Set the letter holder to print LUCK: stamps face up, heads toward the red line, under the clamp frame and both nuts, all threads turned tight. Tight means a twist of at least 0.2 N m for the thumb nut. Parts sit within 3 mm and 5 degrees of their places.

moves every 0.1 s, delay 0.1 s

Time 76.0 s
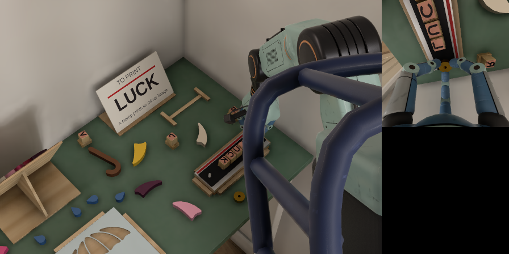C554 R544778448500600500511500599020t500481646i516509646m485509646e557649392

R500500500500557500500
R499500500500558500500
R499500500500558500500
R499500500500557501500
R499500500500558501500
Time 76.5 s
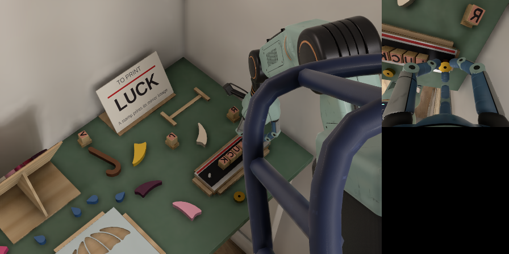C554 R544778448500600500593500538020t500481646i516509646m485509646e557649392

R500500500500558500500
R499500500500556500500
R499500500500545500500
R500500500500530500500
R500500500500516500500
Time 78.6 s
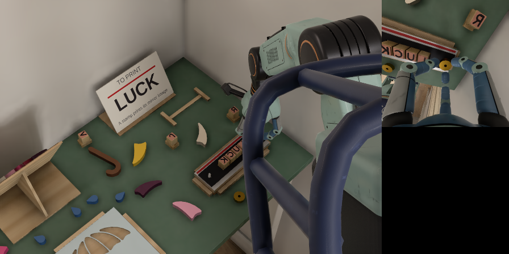C554 R544776448500600500578501563029t500477646i520511646m481512646e557648392

R500500500500442499500m499500500
R500500500500443499500
R500500500500442500500
R500500500500442500500
R500500500500443499500
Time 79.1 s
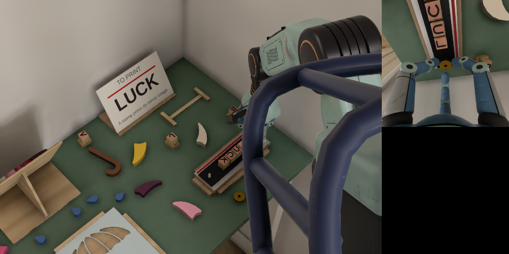C554 R544776448500600500482500598030t500477646i520511646m480512646e557648391

R499500500500443499500
R499500500500443500500
R500500500500443500500
R501500500500442500500
R500500500501442500500
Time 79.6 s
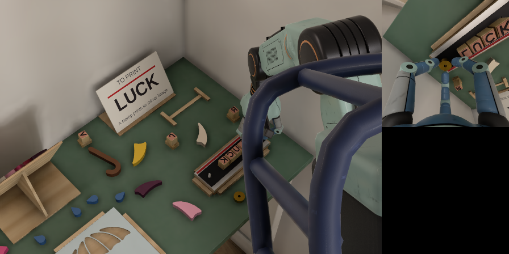C554 R543776448500600500405500531030t500477646i520511646m480512646e557648391

R500500500501443500500
R500500500500442499500
R500501500500442499500
R500501500500445500500
R500502500500456500500
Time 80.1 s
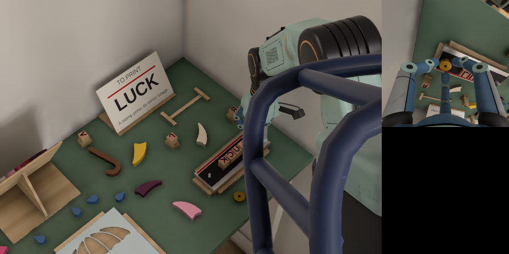C554 R544777448500600500428500430030t500477646i520511646m480512646e557648392

R500502500501469500500
R500501500501485500500
R500500500500495500500
hold
hold
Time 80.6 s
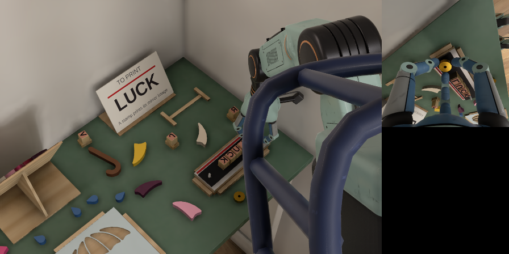C554 R544777448500600500470500405030t500477646i520511646m480512646e557648392

R500501500t500504500i496498500m504498500
hold
R500502500
R499502500500502500500t500499500i499500500m501500500
R499501500500513500500t500504499i495497498m505497498
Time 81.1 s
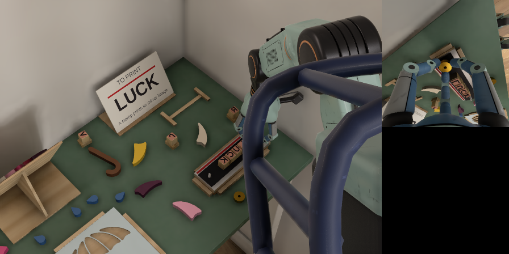C554 R544778448500600500469500405024t500480646i517510646m482510647e557649392

R500500500500526500500t500508497i490495495m510494495
R500500500500541500500t500507497i491496496m508495496
R500500500500552500500
R500500500500556500500t500506497i490496495m508494495
R500500500500558500500t500508497i489496495m510493495
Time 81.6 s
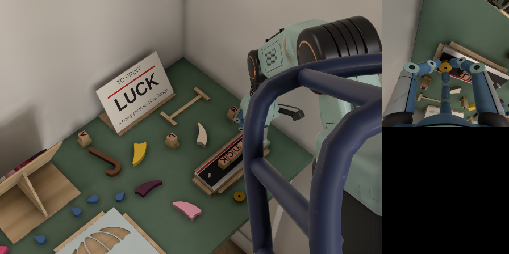C554 R543778448500600500416500445021t500481646i516508646m484510646e556649392

R500500500500558501500t500509496i487495494m511492494
R500500500500558501500
R500500501499557501500t500508496
R500500501499558500500
R500500501500558500500
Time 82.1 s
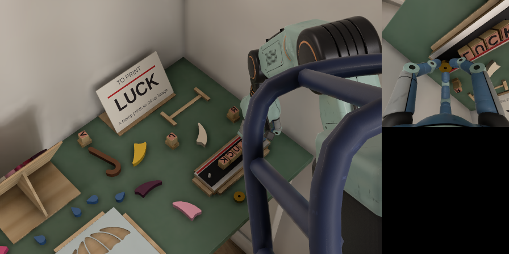C554 R543778448500600499412500548020t500482645i516508646m484510646e557649392

R500500500500558500500
R500500500500559501500
R500500500500558501500
R500500500500557500500
R500500500500558500500i487497494m510492494
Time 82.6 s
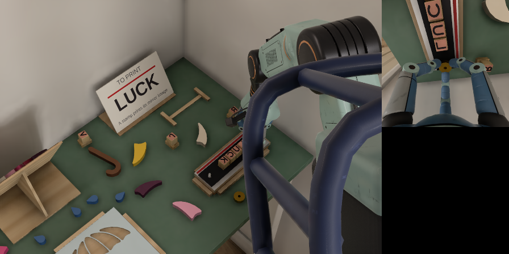C554 R543778448500600500501500600020t500482645i516508646m484510645e557649392

R500500500500558501500
R501500500500558501500
R501500500500558500500
R500500500500558500500
R500500500500558501500
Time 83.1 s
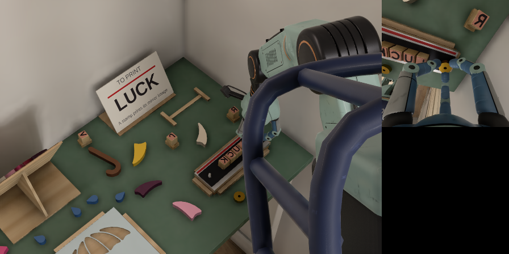C554 R543778448500600500593500536020t500482645i515509645m484509645e556649392

R500500500500558501500
R500500500500558500500
R500500499499555500500
R500500499500544500500
R500500500500530500500
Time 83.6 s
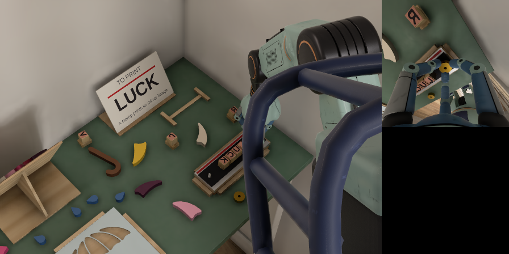C554 R544778448500600500585500447020t500482645i515509645m484509645e557649392

R499499500500516500500
R499500500500506500500t500505499i492498497m508496497
hold
Rt500505498
R500500500t500504498i494498497m506496497
Rt500501499i498499499m502498499
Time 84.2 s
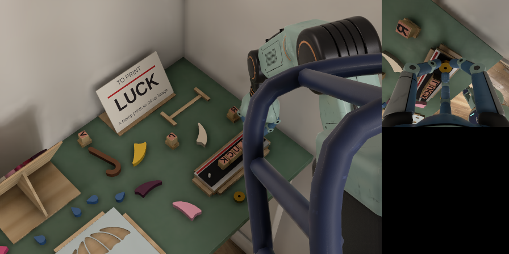C554 R543778448500600500572500430021t500482646i516509646m484510646e556649392

R500499500500498500500t500499500i501500500m499500500
R500497500500487500500t500497500i502501500m498501500
R500495500500474500500
R500496500500459500500
R500498500500448500500i501501500
